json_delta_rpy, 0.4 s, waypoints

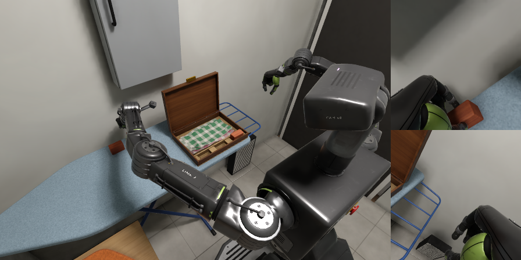R 488 -359 1046, 0 0 -100, 100 1 0, 10, tips 15 29 124, 16 64 125, 7 44 74, -10 40 66, -21 39 59. L 726 276 931, 0 1 -100, -100 -2 0, 13, tips 15 -26 124, 15 -66 125, 7 -43 65, -10 -40 58, -21 -40 53. Base. Camera -69 456 1626, 61 -41 -67, -57 -82 -1

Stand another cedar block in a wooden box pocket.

{"right": {"position": {"x": -0.2, "y": -0.2, "z": 0.1}, "grip": 0.11, "thumb": {"thumb_x": 0.1, "thumb_y": -0.4, "thumb_z": 0.4}, "index": {"index_x": -0.1, "index_y": 0.2, "index_z": 0.0}, "ring": {"ring_x": 0.0, "ring_y": 0.0, "ring_z": 0.2}, "little": {"little_x": 0.5, "little_y": 0.2, "little_z": -0.3}}, "left": {"position": {"x": -13.9, "y": -5.5, "z": 43.6}, "grip": 0.00, "thumb": {"thumb_x": 1.3, "thumb_y": -16.8, "thumb_z": -4.3}, "index": {"index_x": 2.3, "index_y": 16.0, "index_z": -5.0}, "middle": {"middle_x": 0.0, "middle_y": -1.0, "middle_z": -2.1}, "ring": {"ring_x": -0.9, "ring_y": -0.8, "ring_z": -0.9}, "little": {"little_x": -0.3, "little_y": -1.5, "little_z": -1.6}}, "base": {"forward": 0.1, "left": 0.2, "turn_left": 0.0}}
